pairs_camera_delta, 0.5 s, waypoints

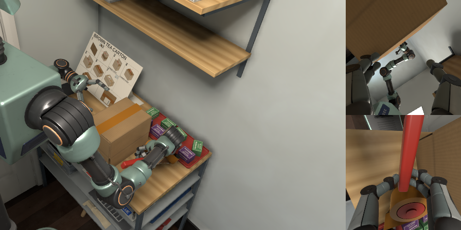R -134 199 1367, -57 49 66, -52 -84 16, 16, tips 0 -16 143, 12 19 146, -12 16 146. L -340 -74 1418, 77 60 -20, 62 -78 5, 101, tips 0 60 146, 12 -58 146, -12 -58 147. Base. Camera 1178, 16 -73 -67

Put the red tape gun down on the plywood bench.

R: position x=-6 y=+36 z=+12 rotation rx=-1.1 ry=+3.6 rz=-14.0 grip=-15 thumb thumb_x=+0 thumb_y=+29 thumb_z=-16 index index_x=+0 index_y=-29 index_z=-14 middle middle_x=+0 middle_y=-19 middle_z=-9 | L: position x=+6 y=+7 z=+12 rotation rx=-12.9 ry=-16.0 rz=+8.4 grip=+1 thumb thumb_x=+0 thumb_y=+0 thumb_z=+0 index index_x=+0 index_y=+0 index_z=+0 middle middle_x=+0 middle_y=+0 middle_z=+0 | base forward=+0 left=+0 turn_left=+0.0
